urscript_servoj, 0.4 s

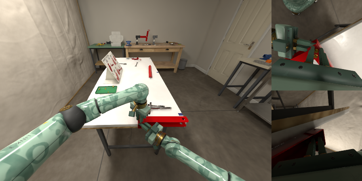R joints 29 32 -55 96 44 11 -16, 528 -35 37, 68 73 1, -73 68 -2, 10. L joints 82 2 -77 70 108 -116 61, 530 -23 70, 0 0 -100, 68 74 0, 17. Torso joints 278. Base. Head 0 35. Camera 179 0 530, 82 0 -57, 0 -100 0
servoj([0.5080, 0.5619, -0.9646, 1.6718, 0.7761, 0.1857, -0.2869]) # right
rq_move(232) # right
servoj([1.4307, 0.0408, -1.3484, 1.2185, 1.8787, -2.0196, 1.0586]) # left
rq_move(216) # left
set_torso([0.278])
set_base([0.000, 0.000, 0.0000])
set_head([0.0010, 0.6118])

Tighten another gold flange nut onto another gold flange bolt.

servoj([0.5076, 0.5610, -0.9650, 1.6684, 0.7750, 0.1884, -0.2878]) # right
rq_move(255) # right
servoj([1.4808, 0.0355, -1.4300, 1.2115, 1.9097, -1.9463, 1.9360]) # left
